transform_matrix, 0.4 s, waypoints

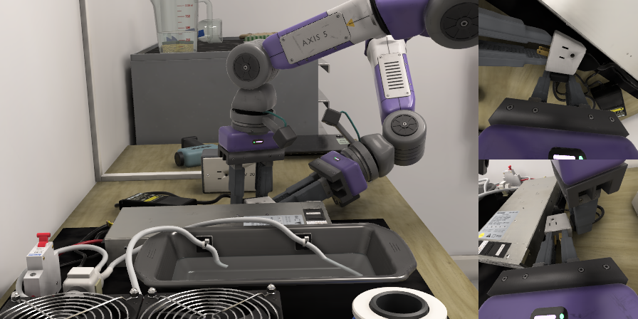R 581 93 775, 88 25 -40, 27 -96 -1, 16. L 636 57 773, 7 -8 -99, 93 38 3, 33. Camera 631 1047 1085, 2 -97 -24, -100 -1 -3
right matrix: 0.392 0.269 0.880 0.581 0.101 -0.963 0.249 0.093 0.914 -0.009 -0.405 0.775; gripper: 0.016
left matrix: -0.372 0.926 0.066 0.636 0.923 0.376 -0.081 0.057 -0.100 0.031 -0.995 0.773; gripper: 0.033

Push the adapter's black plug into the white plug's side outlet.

right matrix: 0.401 0.203 0.893 0.592 0.083 -0.979 0.185 0.080 0.912 0.000 -0.409 0.774; gripper: 0.000
left matrix: -0.374 0.926 0.052 0.629 0.925 0.376 -0.053 0.076 -0.068 0.028 -0.997 0.770; gripper: 0.000
